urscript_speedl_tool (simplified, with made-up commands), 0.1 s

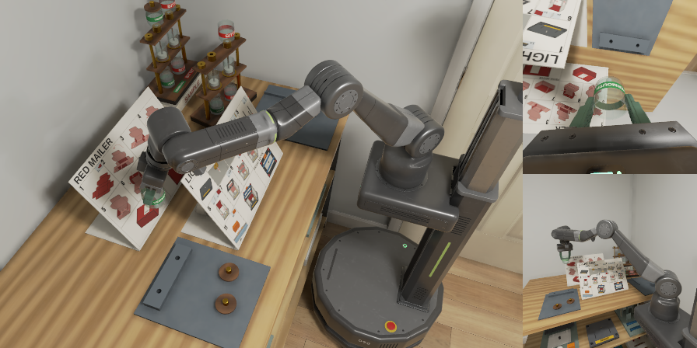R -268 849 678, -34 94 4, -12 0 -99, 54. Base. Camera 1165, 0 76 65, 100 0 0

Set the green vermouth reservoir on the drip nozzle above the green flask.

speedl(in_tool([-0.040, -0.261, -0.084, 0.02, 0.00, 0.11]), a=5)
rq_move(153)
set_base([0.000, 0.000, 0.00])
